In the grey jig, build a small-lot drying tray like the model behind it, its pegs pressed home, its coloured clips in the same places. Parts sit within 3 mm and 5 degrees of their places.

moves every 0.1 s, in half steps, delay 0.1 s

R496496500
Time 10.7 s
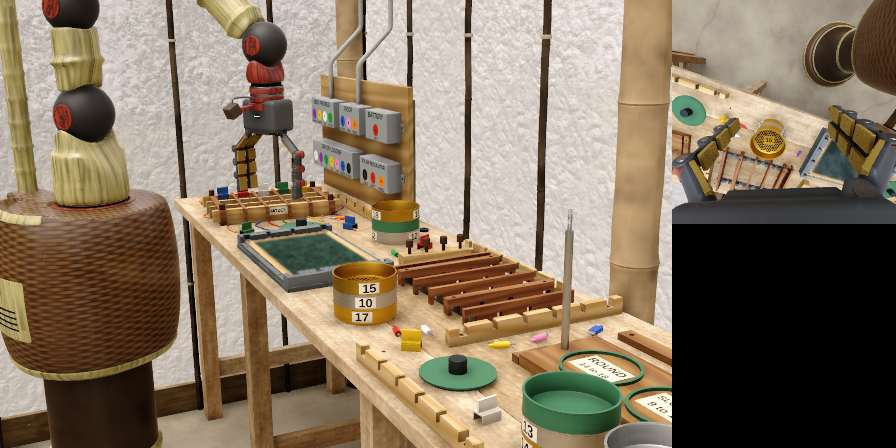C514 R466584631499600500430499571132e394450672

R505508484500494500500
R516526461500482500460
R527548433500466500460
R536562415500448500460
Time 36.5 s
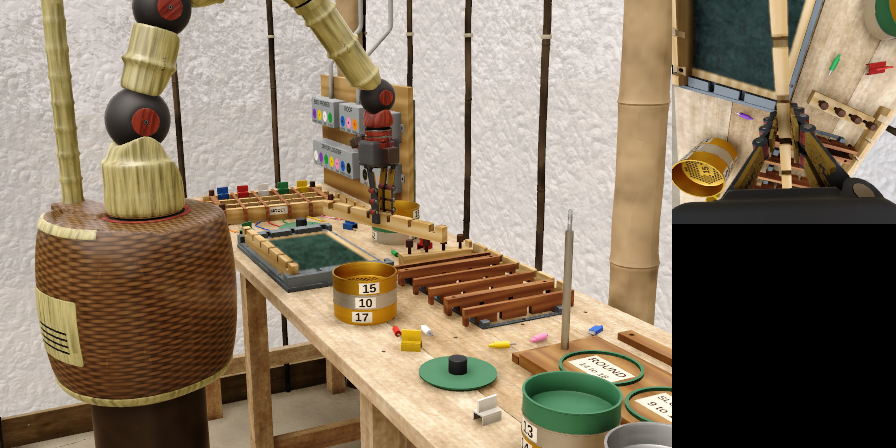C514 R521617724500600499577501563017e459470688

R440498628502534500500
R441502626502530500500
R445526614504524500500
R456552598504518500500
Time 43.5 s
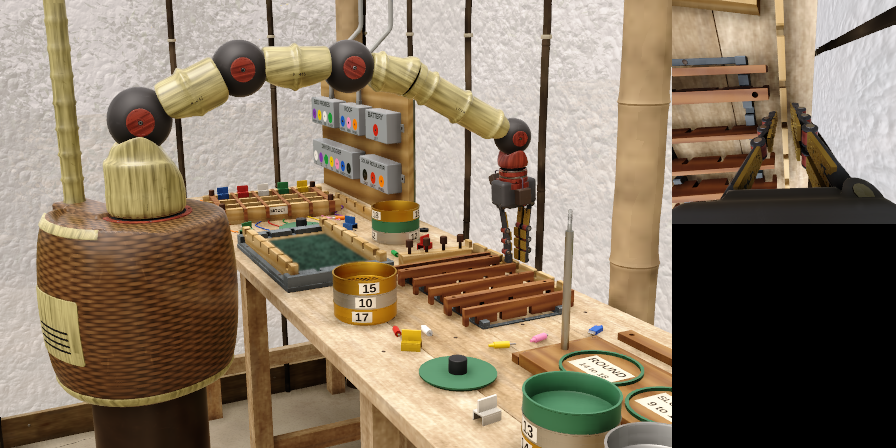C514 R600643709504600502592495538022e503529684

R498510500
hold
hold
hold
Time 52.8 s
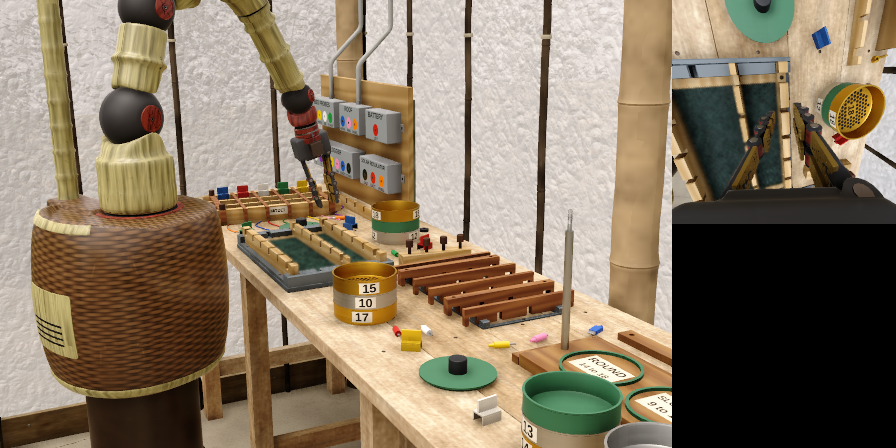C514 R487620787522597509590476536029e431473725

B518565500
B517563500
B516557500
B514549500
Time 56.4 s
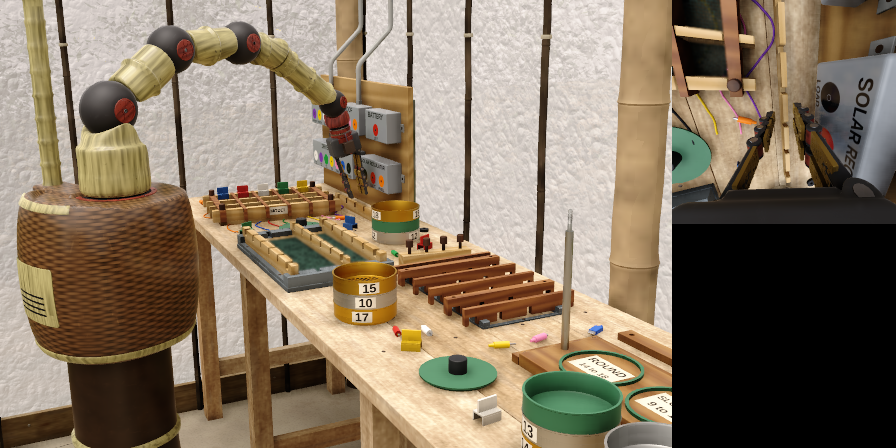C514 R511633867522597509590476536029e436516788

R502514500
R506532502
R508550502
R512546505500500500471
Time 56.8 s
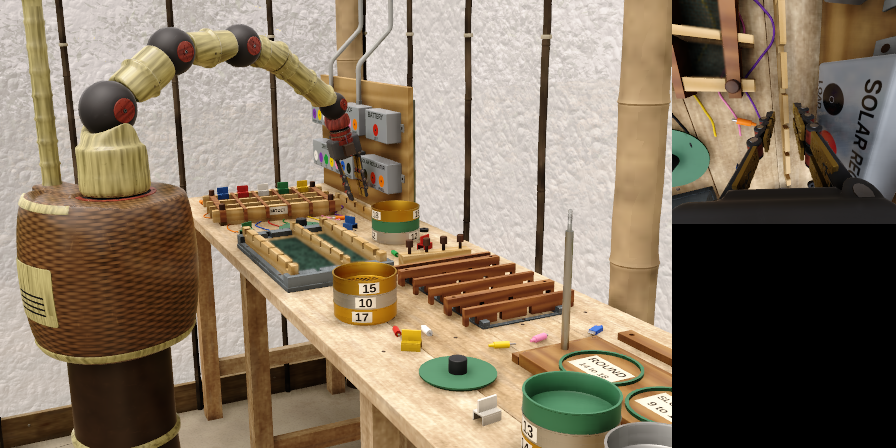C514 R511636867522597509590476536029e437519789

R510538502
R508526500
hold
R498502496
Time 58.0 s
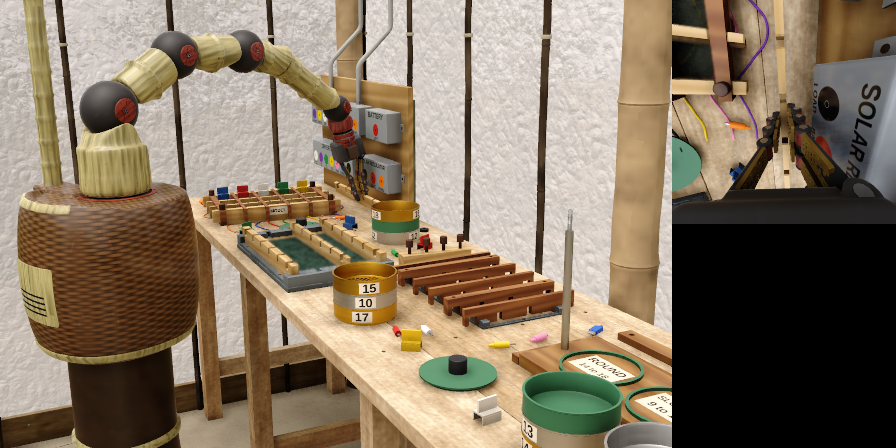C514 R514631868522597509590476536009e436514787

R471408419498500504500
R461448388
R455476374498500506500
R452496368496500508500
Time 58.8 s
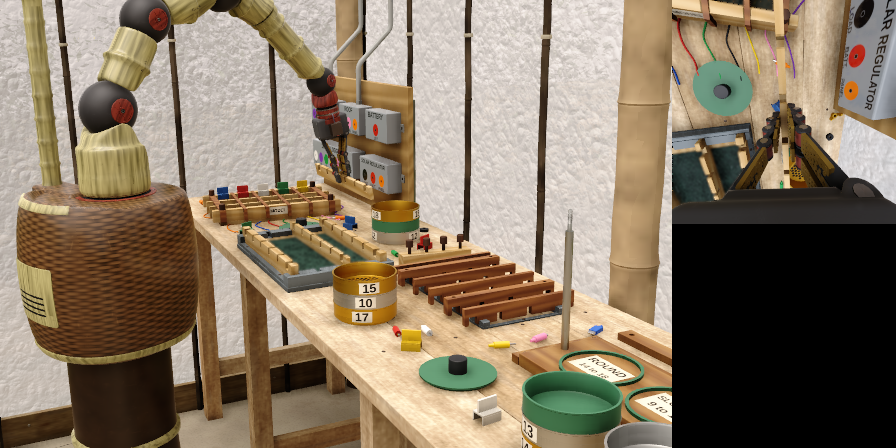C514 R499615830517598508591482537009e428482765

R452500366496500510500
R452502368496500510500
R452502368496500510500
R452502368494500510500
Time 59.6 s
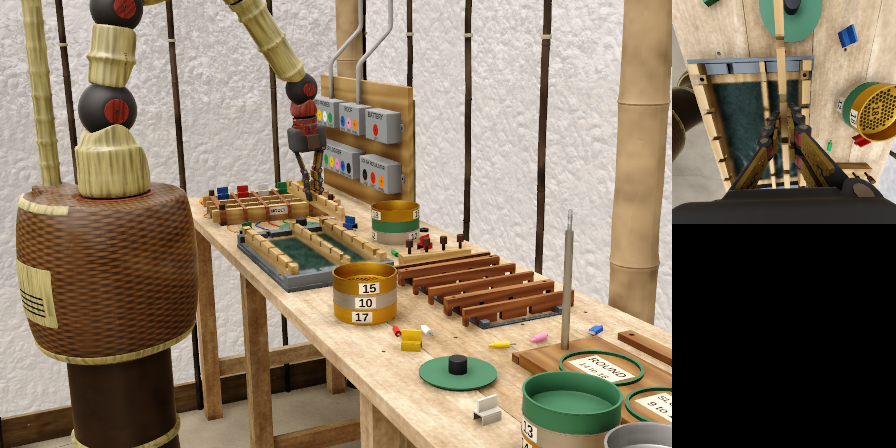C514 R479616778505600503592494538009e419465739

R454508370496500506500
R457530382496500506500
R462554400
R477570437
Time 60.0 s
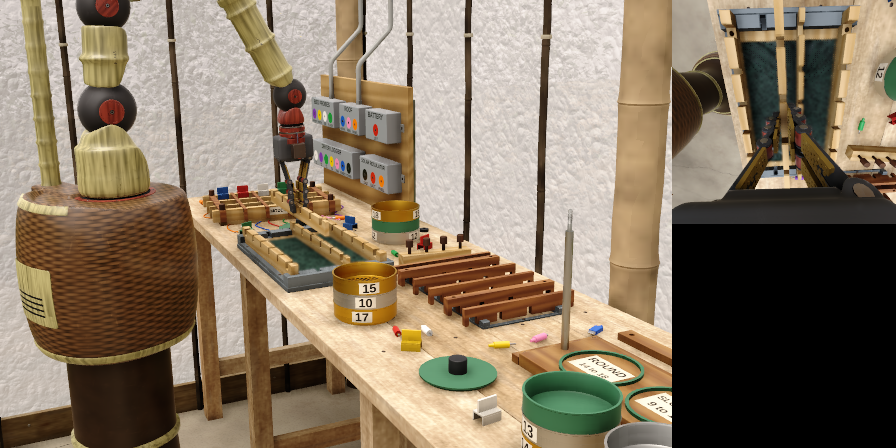C514 R470619752501600502592498538009e417462728

R489568470496500502500
R498542492
hold
R496496500
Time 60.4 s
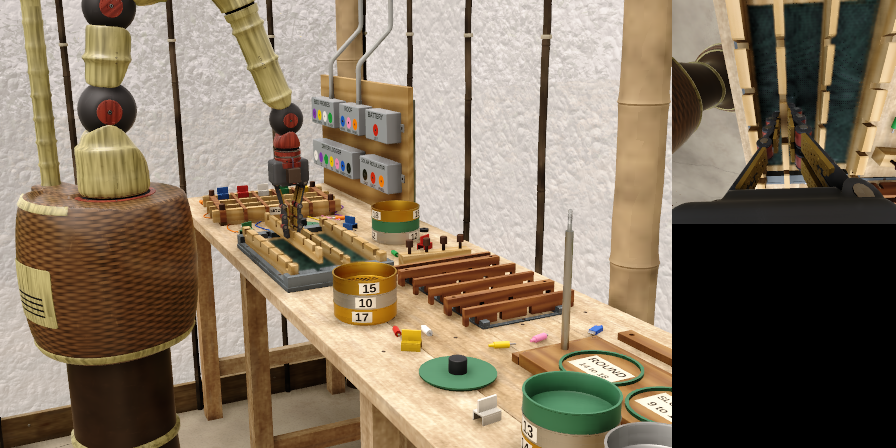C514 R467632744499600500592501538009e424468728

R494496498
hold
R500498500
hold
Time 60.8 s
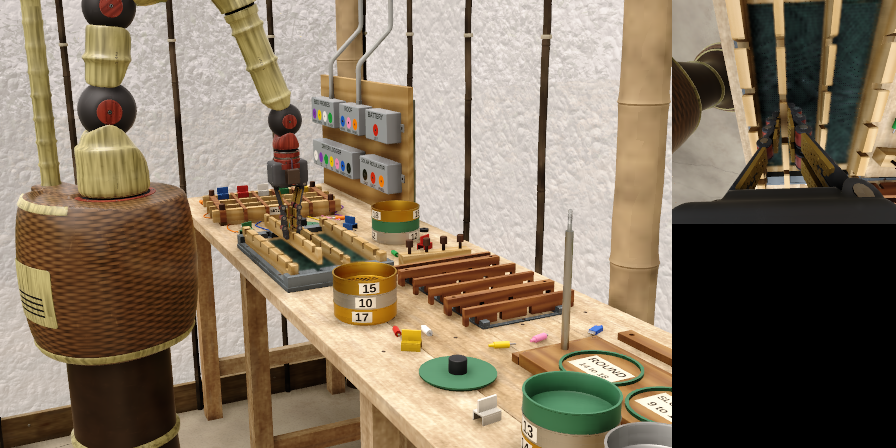C514 R467632744500600500592500538009e424468728

R500498502
hold
hold
R498496500
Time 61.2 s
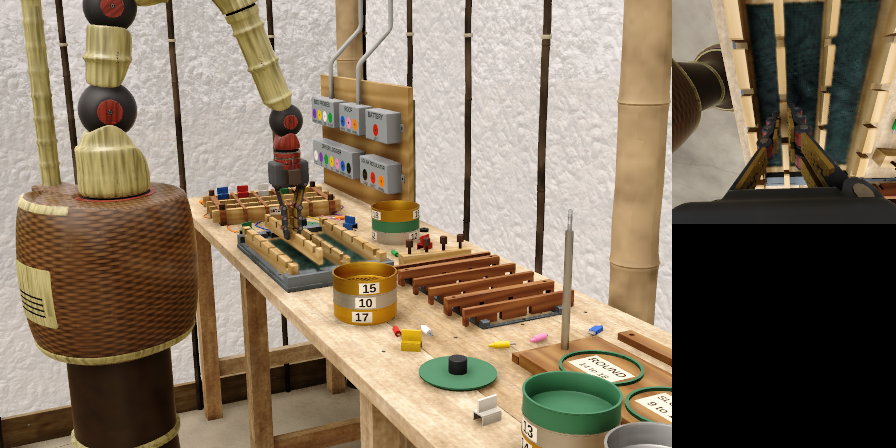C514 R467632744499600500592501538009e424468728

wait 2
R498498504496502498500
R496502506492502498500
R496510504
R498518502
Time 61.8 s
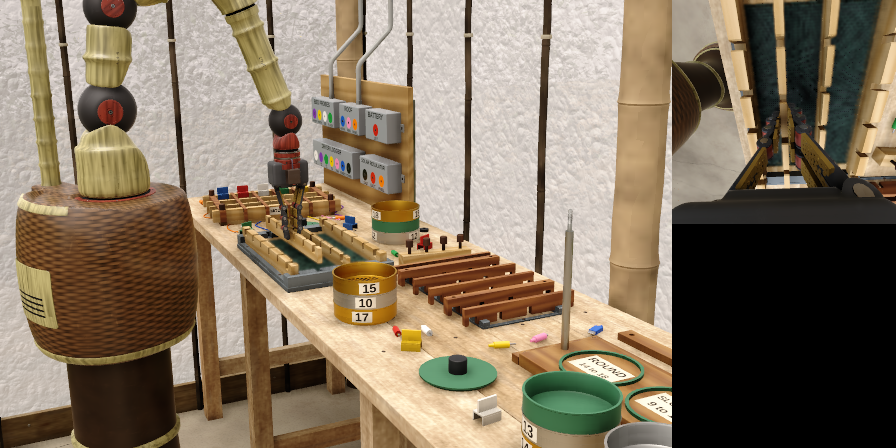C514 R467633745500600496593501537009e424469730

R498518502
R496512504
R496504504
R496502502
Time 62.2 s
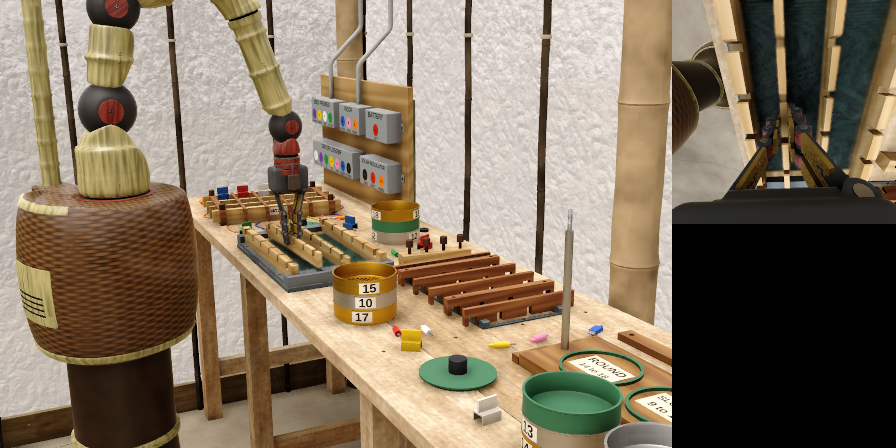C514 R467636746500600496593501537009e426471731

R496506502502500500500
R498512500506500502500
R498512500
R498510498504500502500
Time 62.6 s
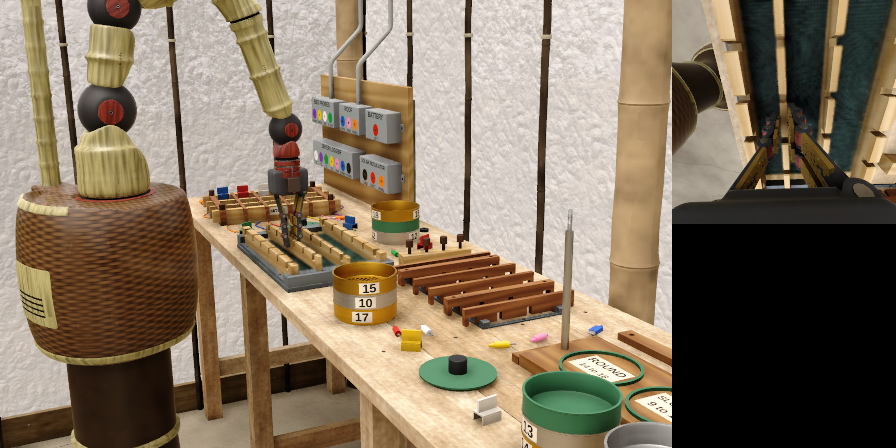C514 R467638745500600498593501537009e428472731

R498504500502500500500
hold
hold
R496500500500500500512
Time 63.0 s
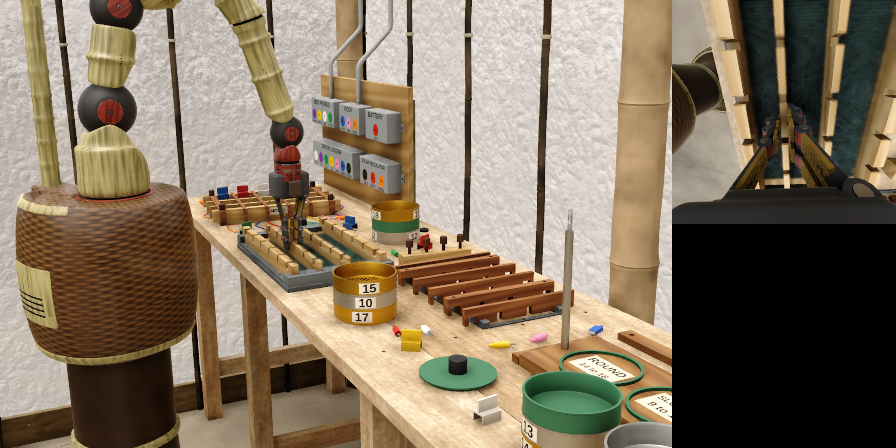C514 R467639745499600500593501537009e429473731

hold
hold
hold
hold
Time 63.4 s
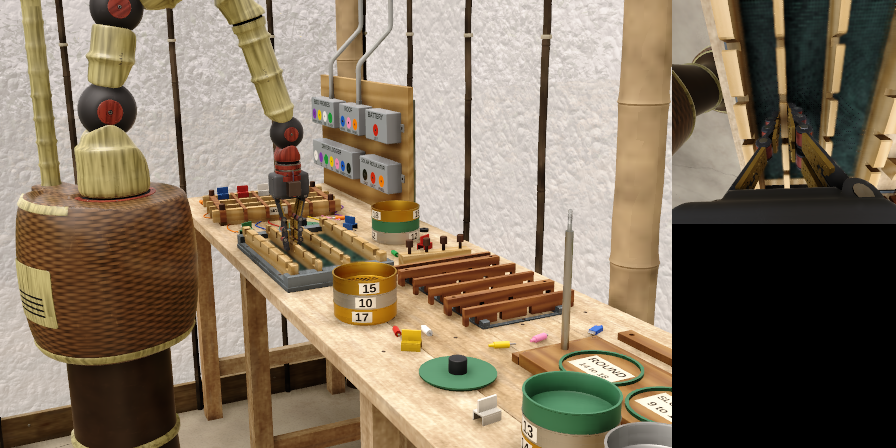C514 R467640745499600500593501537016e429474731

hold
R498490498
R500462498
R504428496500502500505
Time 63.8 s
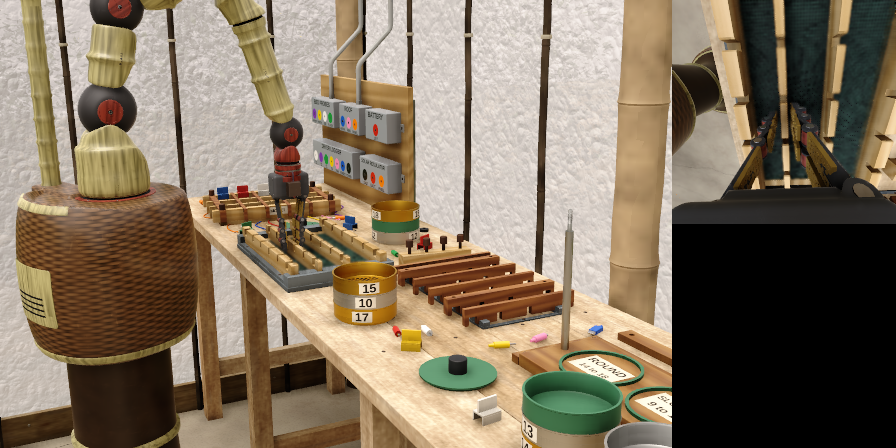C514 R467639745499600500593501537021e429473731

R527406483500508500500
R551406468500516500500
R588434450500528500500
R611468439500538502500
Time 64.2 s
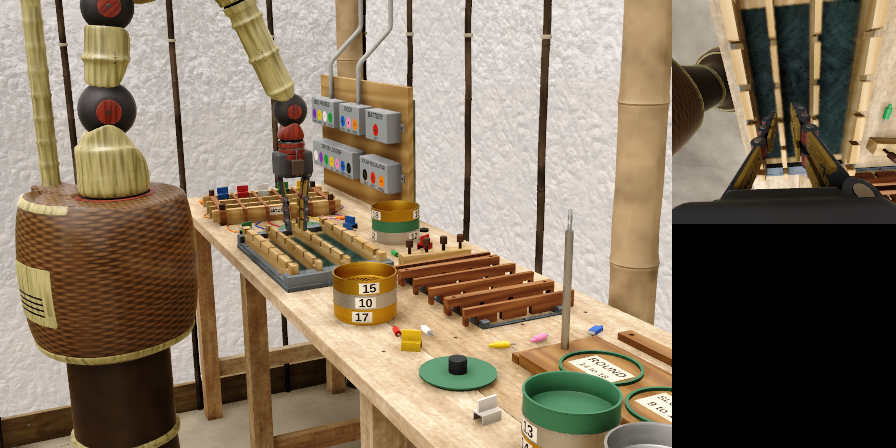C514 R472624743499600500595501532022e421464725

R619492431500546502500
R621498431498552500500
R619496431498558498500
R615496433498562498500
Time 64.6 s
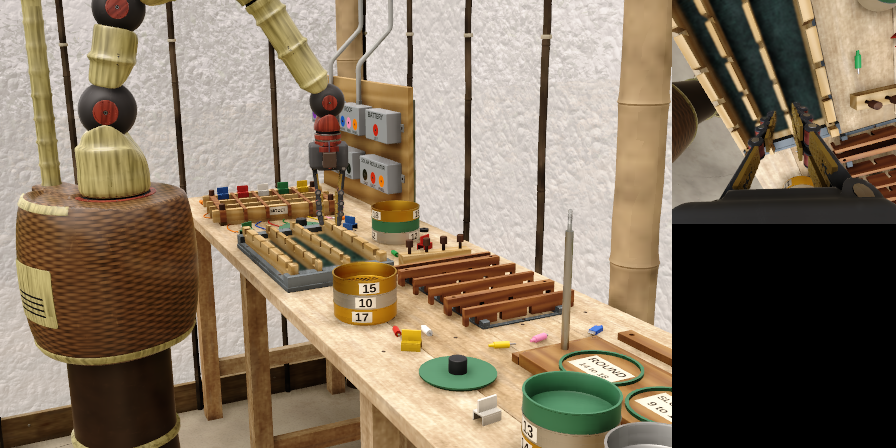C514 R495620730498600501600502503026e432468719

R617496433498564498500
R617498433498566498500
R619498431498566498500
R619498433498564498500
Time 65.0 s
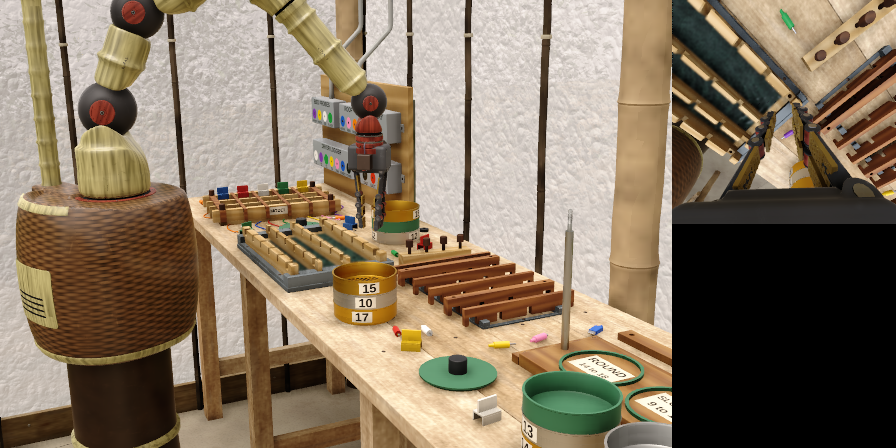C514 R519620717498600501592502461026e445476712

R617498433498562496500
R615496435498560496500
R615496433500556496500
R617498433500550498500
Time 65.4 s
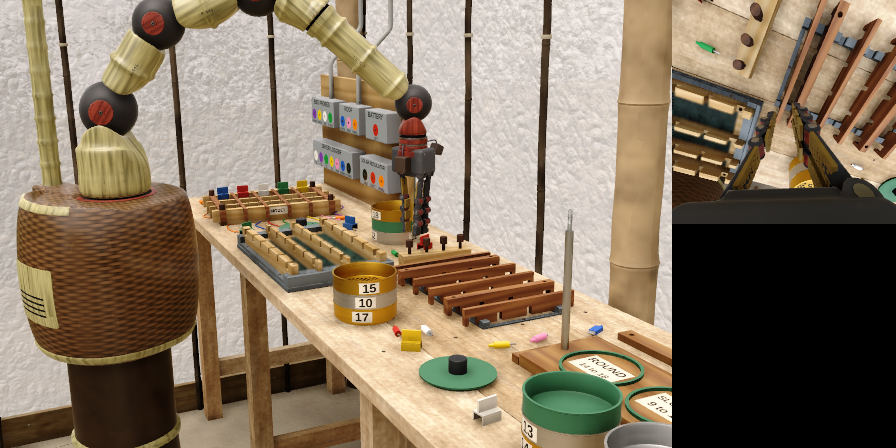C514 R546620702499600500563501422026e461492704

R611514437498542498500
R600530444498534496500
R566550463498522496500
R531554481
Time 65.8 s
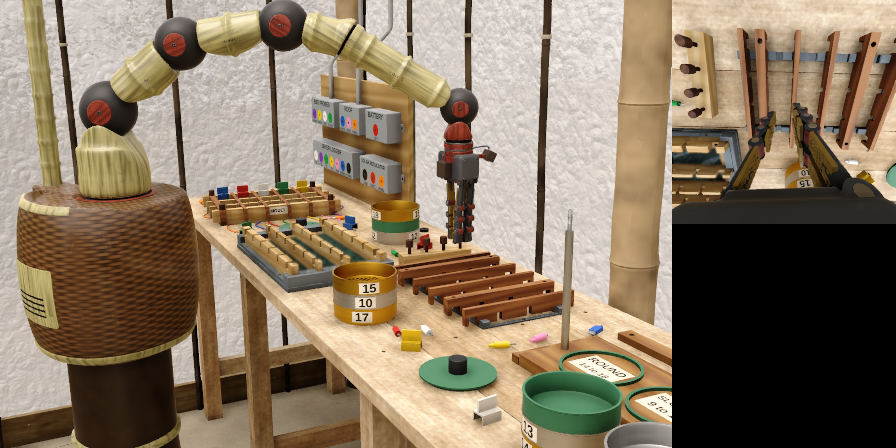C514 R566623691499600500541501409026e471508699

R504538496
hold
R496496500500500498500
R496496500
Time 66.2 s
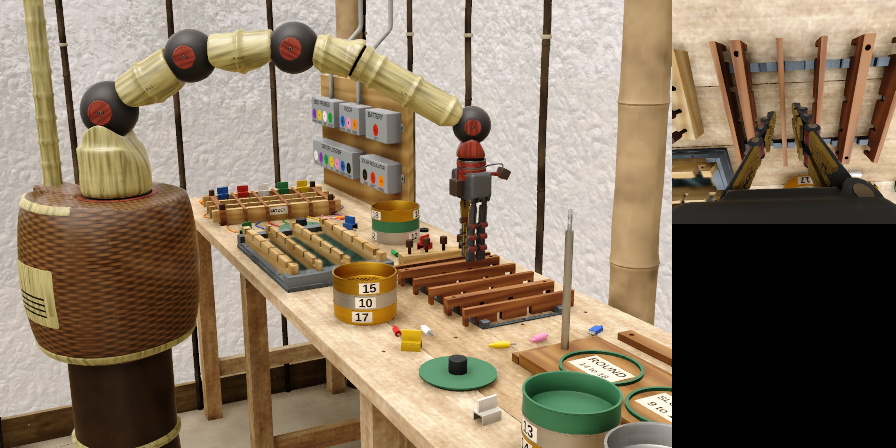C514 R570631689500600500537500407026e474516698

hold
R498508502
R498522502
R496536502
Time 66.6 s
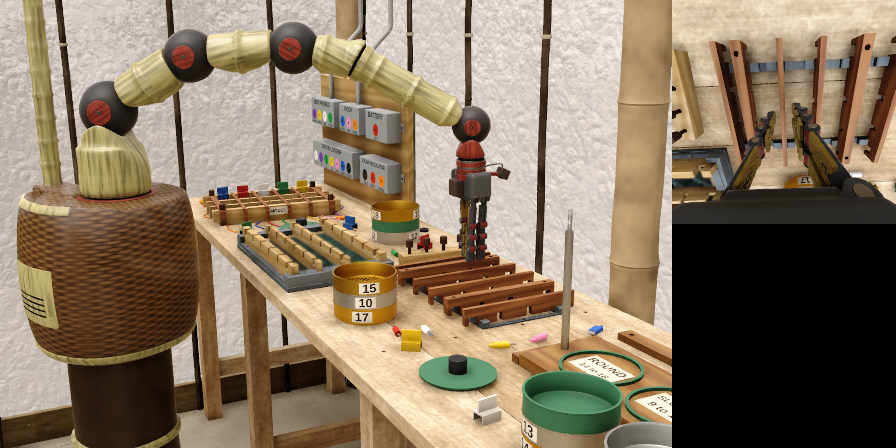C514 R570632689500600500537500407026e475518698

R496542502
R496538502500500498474
R496528500
R496516500
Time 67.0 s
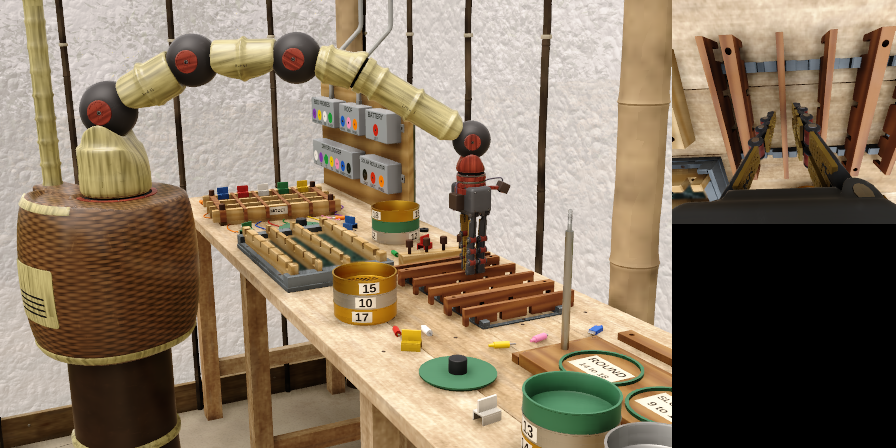C514 R570640689500600500537500407026e476522698

hold
hold
hold
R496496500
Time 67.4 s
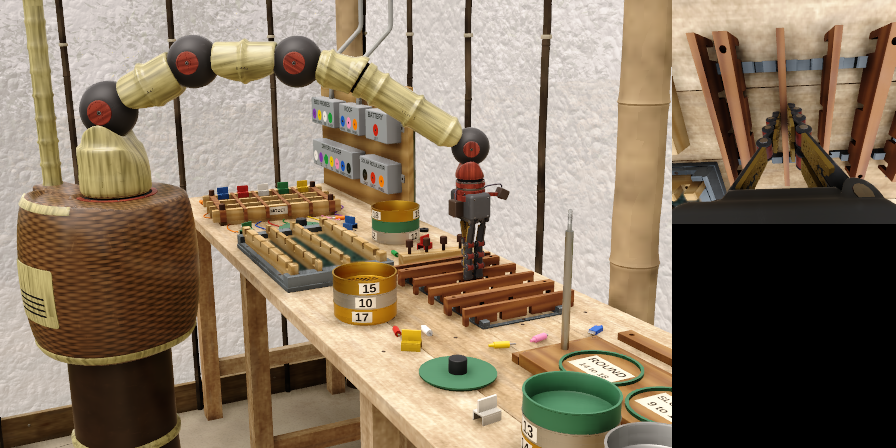C514 R570643689500600500537500407010e476524698

hold
hold
hold
hold
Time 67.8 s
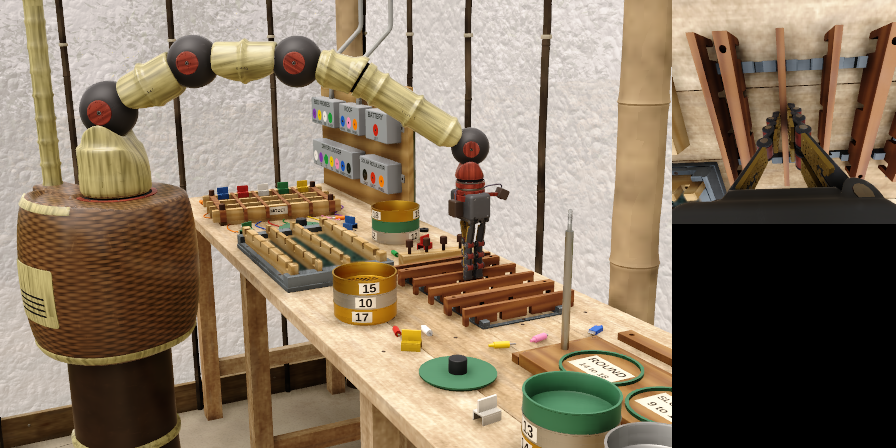C514 R570643689500600500537500407009e476524698

hold
R494492500
hold
hold
hold
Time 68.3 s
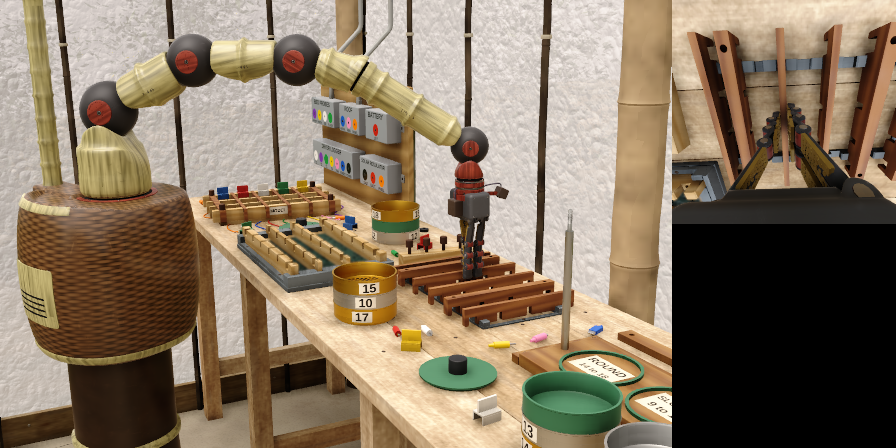C514 R570642689500600500537500407009e476523698

hold
hold
R496460500
R494422502500498500500
R488380503500494500500
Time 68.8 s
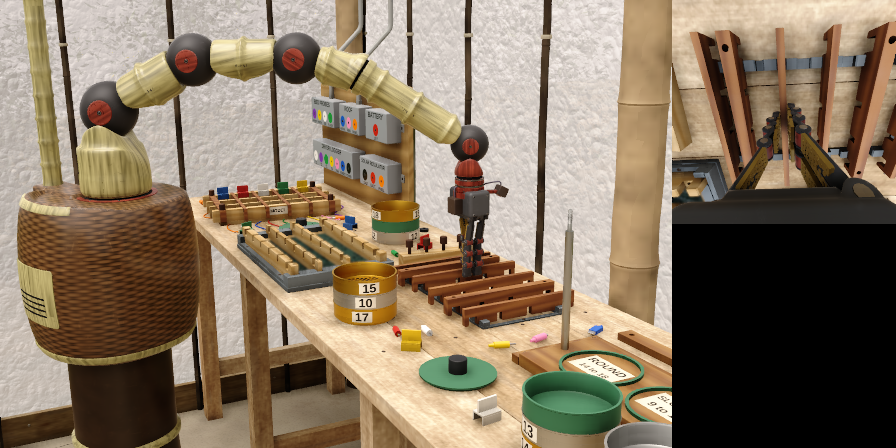C514 R570639689501600500537500407009e476522698

R472376511500486502500
R443398524500462502500
R414434536500436502500
R400470542500418502500
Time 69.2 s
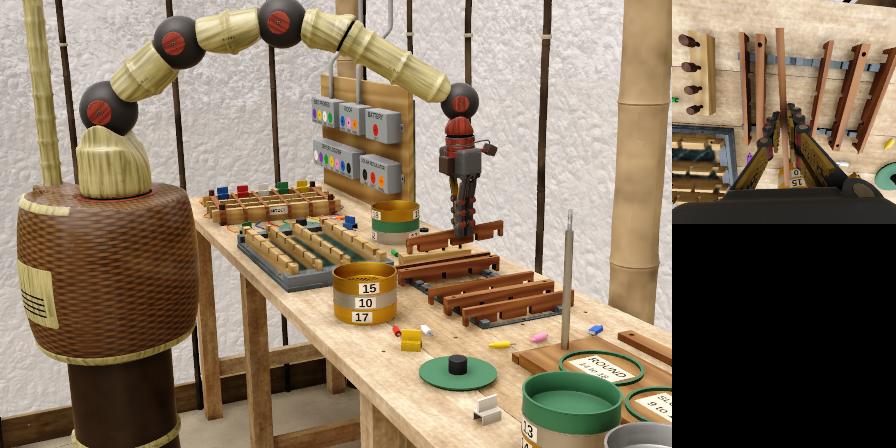C514 R563618692501600500553500415009e469503699

R408484538500412502500
R414498534500410502500
R423498533500410502500
R425498531500412502500
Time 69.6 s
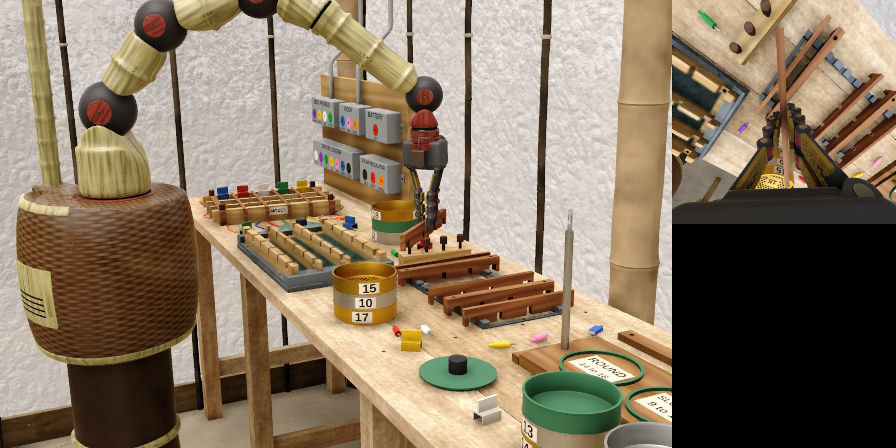C514 R545615700501600500592499461009e458488703

R427496531498412502500
R429496529498412502500
R431496529500410502500
R431496529500410502500
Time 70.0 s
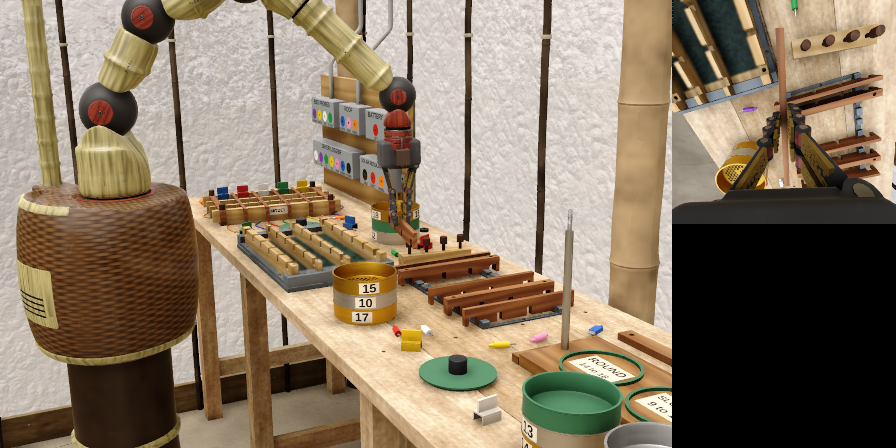C514 R531615706500600500598500522009e450479707

R431496529500410500500
R429496529500412500500
R429496529500412502500
R427496531500412502500
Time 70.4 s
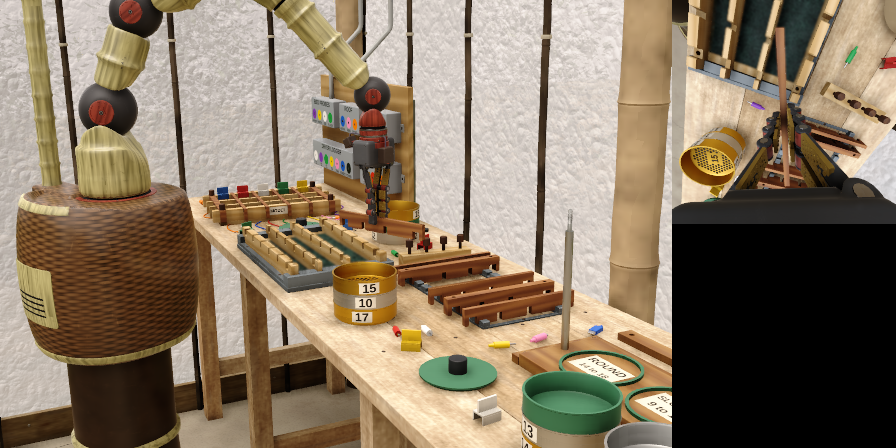C514 R515615712500600500561500580009e440472710

R425496533500410502500
R419496533500410500500
R412500536500412500500
R406508540500414500500
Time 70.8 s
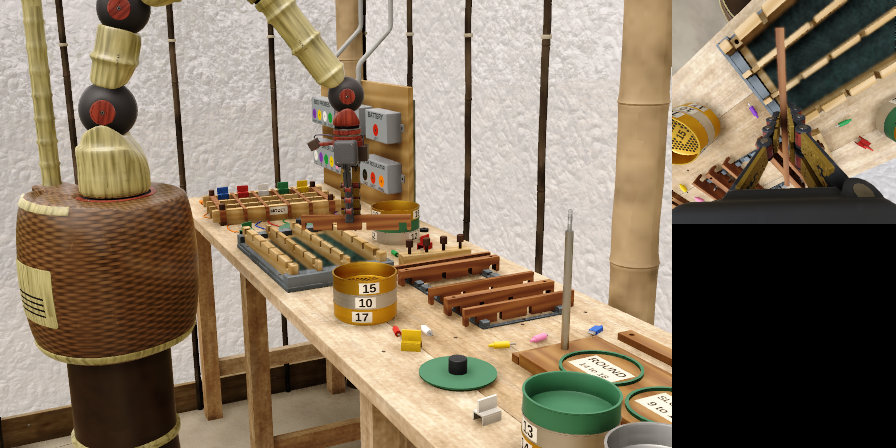C514 R500615719501600500503500600009e431466713

R404520540498422502500
R429538529500446502500
R459550516500472502500
R486538505
